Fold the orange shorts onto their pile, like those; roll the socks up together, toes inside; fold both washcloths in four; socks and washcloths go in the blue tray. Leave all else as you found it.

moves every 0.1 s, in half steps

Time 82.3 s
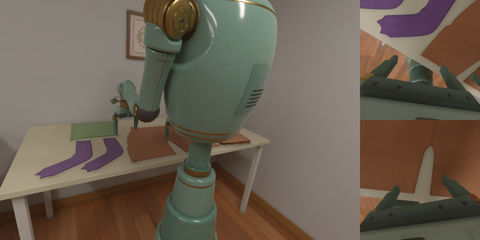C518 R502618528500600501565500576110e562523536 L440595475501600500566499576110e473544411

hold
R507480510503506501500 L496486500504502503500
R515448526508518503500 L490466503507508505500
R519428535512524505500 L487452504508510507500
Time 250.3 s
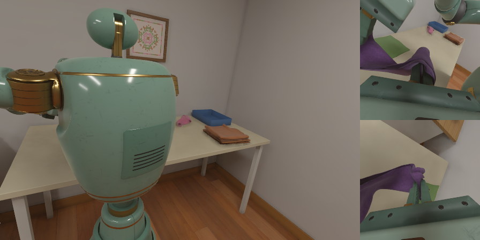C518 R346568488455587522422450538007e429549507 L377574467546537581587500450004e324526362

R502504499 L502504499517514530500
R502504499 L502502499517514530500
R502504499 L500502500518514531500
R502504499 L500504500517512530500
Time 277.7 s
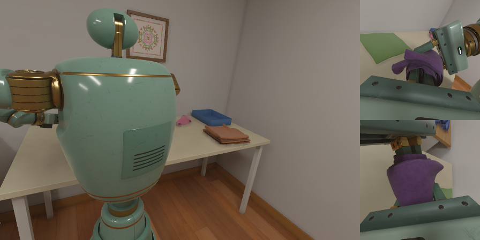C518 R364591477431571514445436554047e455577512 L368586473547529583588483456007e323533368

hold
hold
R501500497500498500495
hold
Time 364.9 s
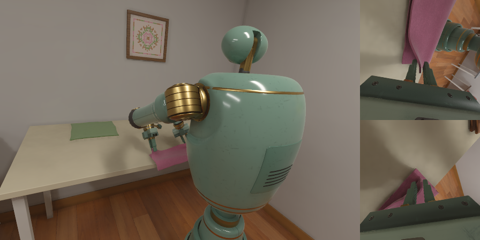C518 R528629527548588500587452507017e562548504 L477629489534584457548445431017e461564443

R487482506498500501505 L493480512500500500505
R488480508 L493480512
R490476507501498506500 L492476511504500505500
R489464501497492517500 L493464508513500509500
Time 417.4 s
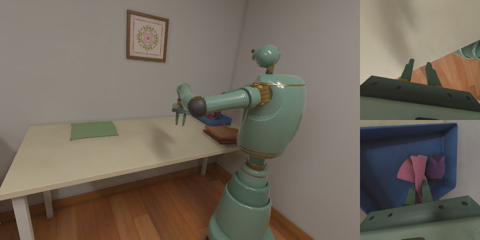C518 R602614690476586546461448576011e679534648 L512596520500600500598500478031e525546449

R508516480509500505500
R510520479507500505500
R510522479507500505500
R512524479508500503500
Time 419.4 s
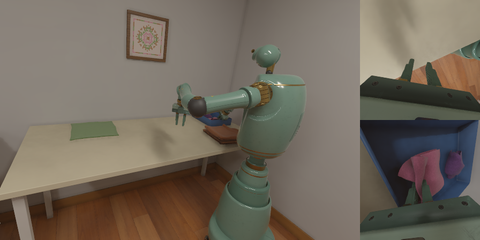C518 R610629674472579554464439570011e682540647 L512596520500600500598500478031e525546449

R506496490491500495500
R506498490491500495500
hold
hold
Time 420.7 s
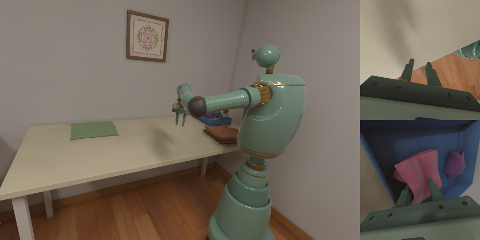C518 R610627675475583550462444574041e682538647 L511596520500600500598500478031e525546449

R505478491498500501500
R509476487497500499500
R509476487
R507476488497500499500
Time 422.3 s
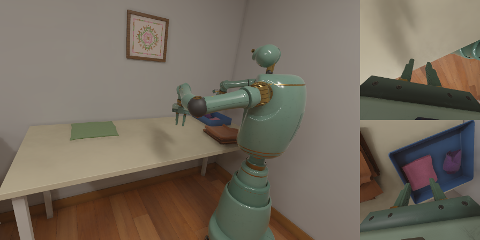C518 R605594670491598518467480592048e679526648 L511596520500600500598500478031e525546449

R470450502484518495500
R480468501489512496500
R493488499497504499503
hold
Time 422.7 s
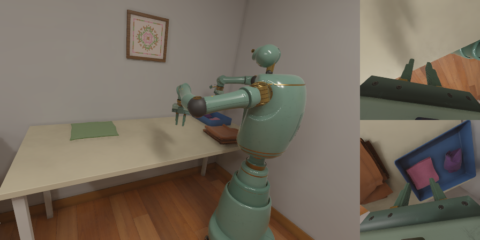C518 R599586671495599509477490597051e672524649 L511596520500600500598500478031e525546449

R502500499500500500500
hold
hold
hold
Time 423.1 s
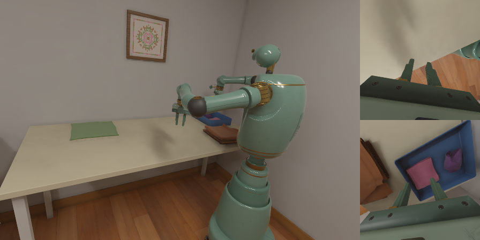C518 R599586671495599509477490597051e672524649 L511596520500600500598500478031e525546449

R473510486513500494500
R445520474524502486500
R430524466527502482500
R432522466527500482500
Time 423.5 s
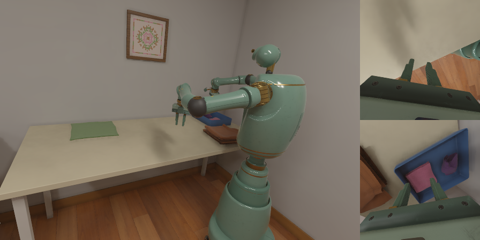C518 R587590665506597525476477594051e658523649 L511596520500600500598500478031e525546449

R435520467528500484500e390490480
R437520466528502484500
R435518467528502484500
R432520466528500484500
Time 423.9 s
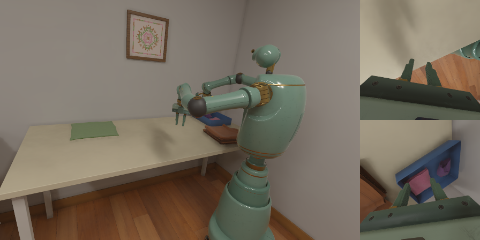C518 R573595658518588544473461588051e634522642 L511596520500600500597500478031e525546449

R435520467526500485500
R435518467526500485500
R434518466527500482500
R432518466527500482500
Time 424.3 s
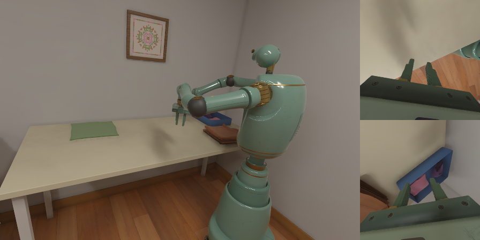C518 R560599652528576559469449580051e610528627 L512596520500600500598500478031e525546449

R435518467526500485500
R439518467525500488500
R460510477518500491500
R487502491
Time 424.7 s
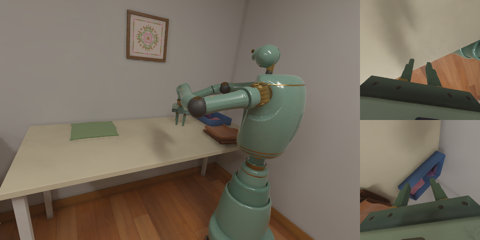C518 R547602645535562570464440571051e595541605 L511596520500600500598500478031e525546449

hold
hold
hold
R499500498
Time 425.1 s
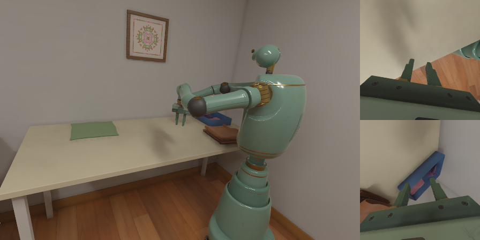C518 R547602645535561571464439571051e595541605 L511596520500600500598500478031e525546449

hold
B501503499
B503509497
B504514495
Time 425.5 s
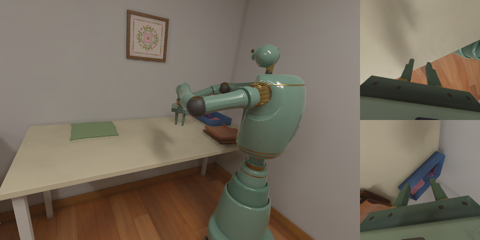C518 R547602645535562570464440571051e594541604 L510596520500600500597500477031e523546448

B505519494
B507524493
B508528491
B509533489
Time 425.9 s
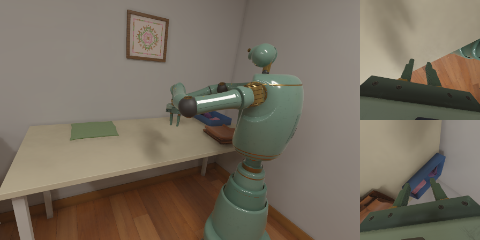C518 R541602639537562569466440572051e588541598 L501596515500600500597500475031e514546444

B511538488
B512541487
B513545485
B515549484
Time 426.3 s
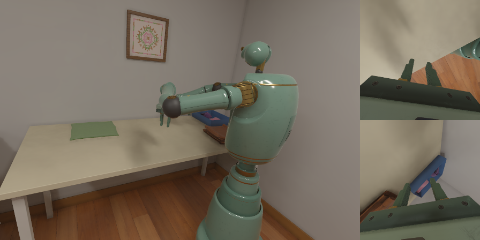C518 R531602631540562568469440573051e578541588 L486596509500600500596500471031e497546438

B516553483
B516556483
B518560481
B519561480
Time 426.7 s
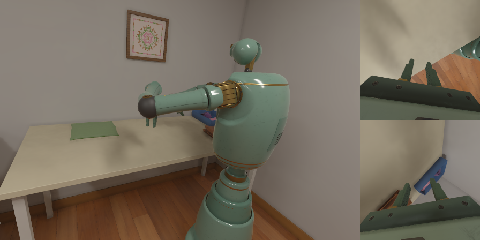C518 R517602620544562566473439575051e562541575 L466596501500600500594500465031e473546429

R501500502 B519564480
B520567479
B520567478
B521570477
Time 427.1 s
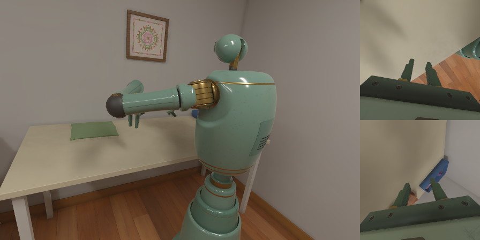C518 R501602609548562563478439576051e543541561 L442596493500600500591500459031e445546422

B521570478
B521571478
B522571477
B522571477
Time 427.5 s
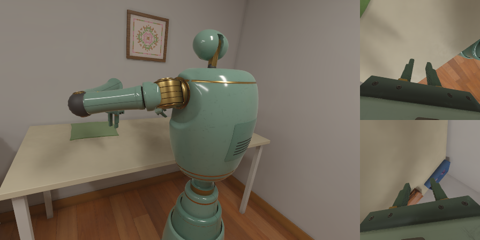C518 R483602598552562559483439578051e521541548 L416596487501600500588500453031e414546415

B521571478
B521571477
B520567478
B520566479
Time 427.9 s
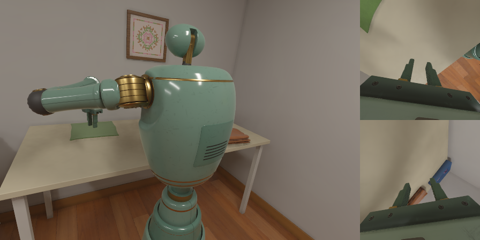C518 R465602589556562555489439579051e499541536 L390596482501600500585500447031e383546411

B520565479
B518562480
B518560481
B517557482
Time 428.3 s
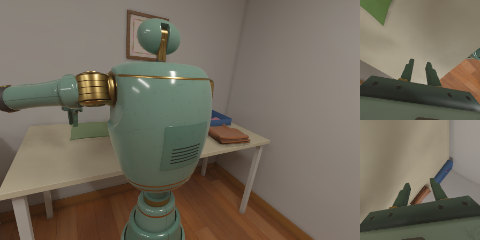C518 R450602582559562552493439579051e479541527 L369596480501600500582500443031e355546409

B515553483
B515551484
B514547485
B512542486
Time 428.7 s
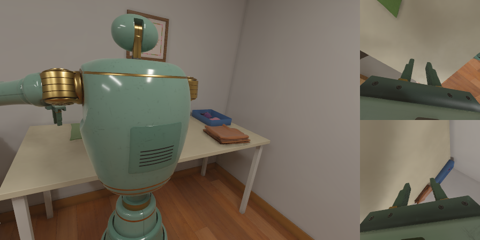C518 R435602577561561549497439580051e462541520 L350596479501600500579500439031e333546408

B511538488
B510533490
B508529491
B507525492
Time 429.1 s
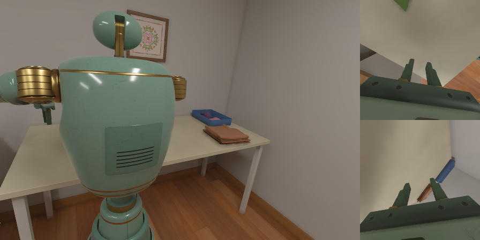C518 R425602574563562547500440580051e450541516 L336596478501600500577500436031e317546409

B506519494
B504514495
B502509497
hold
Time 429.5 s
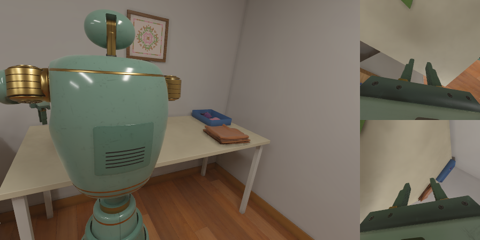C518 R421602573564562546501440580051e445541514 L331596479501600500576500435031e311546409

hold
hold
hold
hold
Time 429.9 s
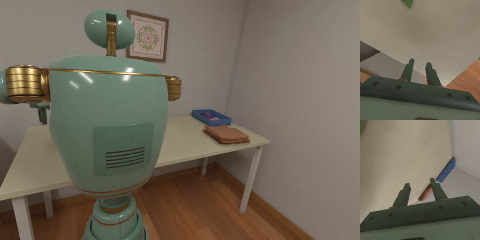C518 R421602573564562546501440580051e445541514 L331596479501600500576500435031e310546409

R491504491492492506500 L506506517501504502500
R483510484484482512500 L516514537503508501504
R482514482480478514500 L519516544503510501500
R481512480478478515500 L518516545504512503500
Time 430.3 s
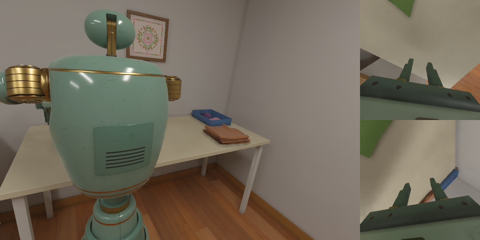C518 R418605570552572546494449586051e450537518 L334599486500600501572501431035e313548415

R478512477479480517500 L517516543504512503500
R478512477479480517500 L517516543504510503505
R480512478480480514500 L517516543502510504500
R480510478480478514500 L518516545502510504500
